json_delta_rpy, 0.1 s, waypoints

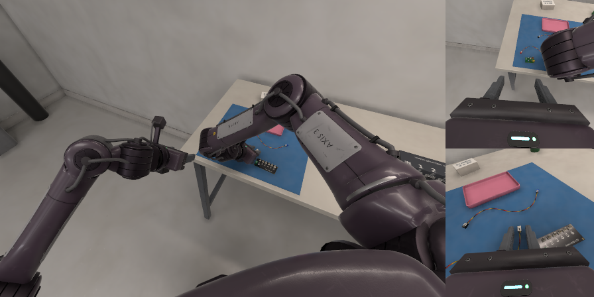R 561 -329 15, 27 -75 -60, -94 -34 0, 24. L 522 -27 167, 52 -46 -72, -66 -75 0, 66. Camera 129 -26 633, 61 -22 -77, -34 -94 0

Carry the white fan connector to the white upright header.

{"right": {"position": {"x": 2.4, "y": -2.3, "z": 0.2}, "rotation": {"roll": 0.3, "pitch": -0.2, "yaw": -0.3}, "grip": 0.00}, "left": {"position": {"x": 0.3, "y": -0.3, "z": 0.6}}}
